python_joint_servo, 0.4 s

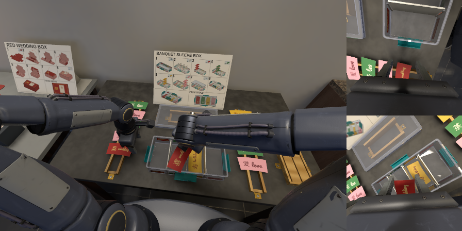R joints -33 23 18 120 -53 52 113, 366 -8 134, 40 -4 -91, -45 -88 -17, 58. L joints 2 10 7 124 -27 47 -64, 356 213 88, 6 -4 -100, -100 -5 -5, 63. Torso joints 444. Base. Camera 49 11 655, 65 9 -76, 13 -99 0
right.servo_j([-0.568, 0.408, 0.318, 2.092, -0.927, 0.913, 1.979])
right.gripper.move(0.058)
left.servo_j([0.041, 0.179, 0.131, 2.164, -0.473, 0.827, -1.114])
left.gripper.move(0.063)
torso.move(0.444)
base.move(0.000, 0.000, 0.000)

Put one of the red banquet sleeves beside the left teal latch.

right.servo_j([-0.668, 0.637, 0.374, 1.890, -1.091, 0.932, 1.844])
right.gripper.move(0.053)
left.servo_j([0.110, 0.255, 0.090, 2.174, -0.548, 0.775, -1.297])
